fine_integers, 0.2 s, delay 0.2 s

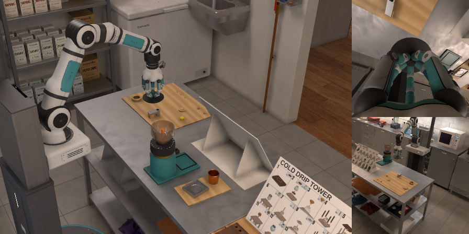R 607 39 1019, 1 1 -100, -57 -82 -1, 16, tips 0 -14 146, 15 -4 146, 10 14 146, -10 14 147, -15 -4 147. Base. Camera -558 -1546 2146, 54 65 -54, 77 -63 1
60731,3886,101885,-29929,9303,-97,1635,0,-1413,14628,1479,-439,14610,996,1392,14604,-1024,1392,14655,-1466,-437,14655,0,0,0

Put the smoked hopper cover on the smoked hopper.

54982,-6311,106238,-30005,9331,-3,171,0,97,13737,-513,229,13317,-402,-355,13259,320,-549,13210,751,283,13209,-2,14,2
